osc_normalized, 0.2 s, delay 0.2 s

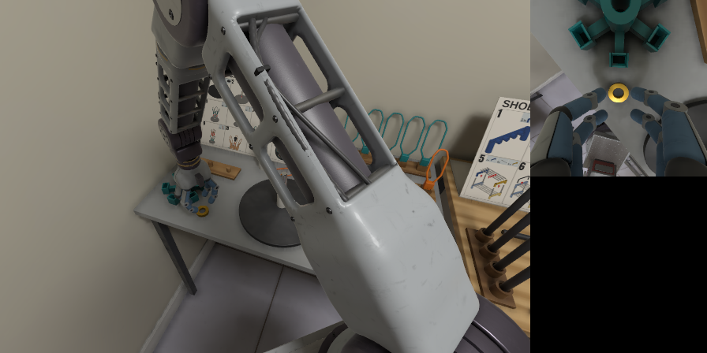R 832 189 17, 0 0 -100, 36 -93 0, 34, tips 18 -25 147, 18 25 147, -18 25 147, -18 -25 147. Base. Head -19 44. Camera 301 163 593, 68 -23 -69, -32 -95 0

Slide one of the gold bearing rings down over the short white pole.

[0.001, -0.001, -0.094, 0.000, 0.000, 0.000, 0.47, 0.000, 0.000, 0.000, 0.000, 0.000, 0.000, 0.000, 0.000, 0.000, 0.000, 0.000, 0.000, 0.000, 0.000, 0.000, 0.000, 0.000]
